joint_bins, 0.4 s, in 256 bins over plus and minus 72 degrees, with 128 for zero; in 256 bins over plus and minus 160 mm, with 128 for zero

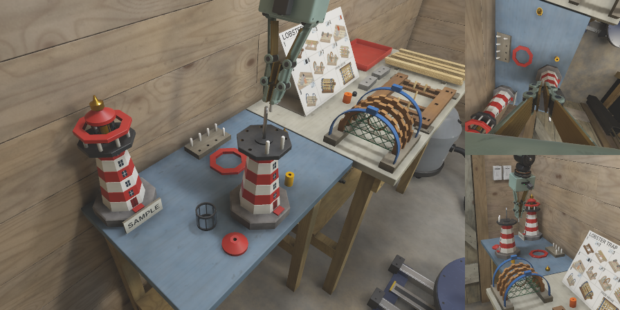R joints -29 41 90 20 43 -82, 762 499 285, -1 26 -97, -99 -13 -3, 6. Torso joints 179. Camera 375 1061 664, 52 -57 -64, -74 -67 0

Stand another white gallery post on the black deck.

121 124 134 130 127 123 0 128
